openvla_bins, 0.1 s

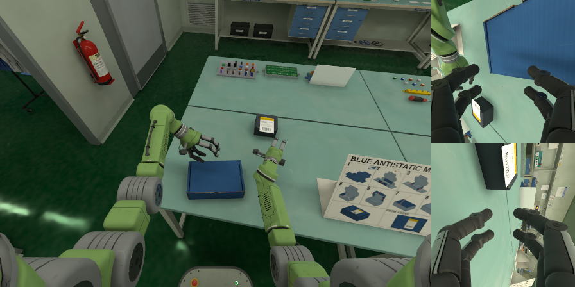R 304 12 914, 45 -45 77, 15 -81 -56, 30, tips 18 -23 147, 18 23 147, -18 23 147, -18 -23 147. L -27 48 810, 67 58 46, -71 35 61, 69, tips 18 43 146, 18 -43 146, -18 -42 147, -18 43 147. Base. Head 0 52. Camera 1657, 0 -62 -79

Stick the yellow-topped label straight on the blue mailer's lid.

129 129 131 127 128 128 60 128 128 128 128 128 128 128 128 128 128 128 128 128 126 129 129 132 129 142 128 128 128 128 128 128 128 128 128 128 128 128 128 128 128 128 128
